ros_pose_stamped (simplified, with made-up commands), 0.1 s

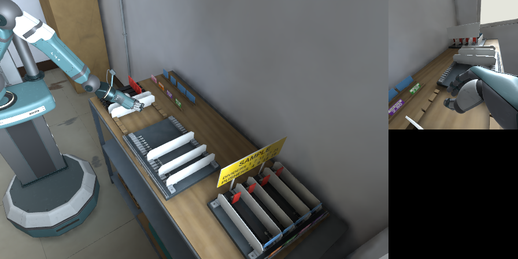R 355 522 118, -20 73 -66, 98 15 -13, 15, tips 15 32 124, 24 62 125, 7 62 125. Base. Camera 1252 124 948, -53 45 -72, 59 81 7
pose: {position: {x: 0.3545, y: 0.5225, z: 0.1182}, orientation: {x: -0.614, y: -0.673, z: -0.223, w: 0.348}}
gripper: {position: 0.0147}
thumb: {thumb_x: 0.0154, thumb_y: 0.0321, thumb_z: 0.1241}
index: {index_x: 0.0237, index_y: 0.0618, index_z: 0.1254}
middle: {middle_x: 0.0069, middle_y: 0.0619, middle_z: 0.1254}
base: {forward: 0.0000, left: 0.0000, turn_left: 0.000}

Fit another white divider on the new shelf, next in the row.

pose: {position: {x: 0.3497, y: 0.5241, z: 0.1183}, orientation: {x: -0.614, y: -0.673, z: -0.220, w: 0.350}}
gripper: {position: 0.0152}
thumb: {thumb_x: 0.0154, thumb_y: 0.0322, thumb_z: 0.1241}
index: {index_x: 0.0241, index_y: 0.0618, index_z: 0.1254}
middle: {middle_x: 0.0069, middle_y: 0.0620, middle_z: 0.1253}
base: {forward: -0.0001, left: 0.0000, turn_left: 0.000}
